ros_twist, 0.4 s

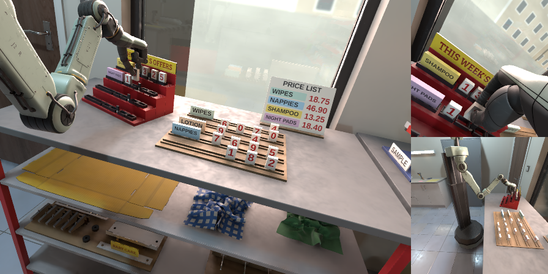R 529 420 1011, 23 8 -97, 92 32 24, 1, tips 19 41 149, 22 68 150, 8 53 78, -13 50 69. Base. Camera 173 -541 1269, 55 70 -46, 82 -56 14

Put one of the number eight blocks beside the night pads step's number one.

twist: {linear: {x: 0.003, y: 0.001, z: -0.051}, angular: {x: 0.05, y: -0.06, z: 0.02}}
gripper: {position: 0.000}
thumb: {thumb_x: 0.000, thumb_y: 0.000, thumb_z: 0.000}
index: {index_x: 0.000, index_y: 0.000, index_z: 0.000}
middle: {middle_x: 0.000, middle_y: 0.000, middle_z: 0.000}
ring: {ring_x: 0.000, ring_y: 0.000, ring_z: 0.000}
cmd_vel: {linear: {x: 0.000, y: 0.000}, angular: {z: 0.000}}
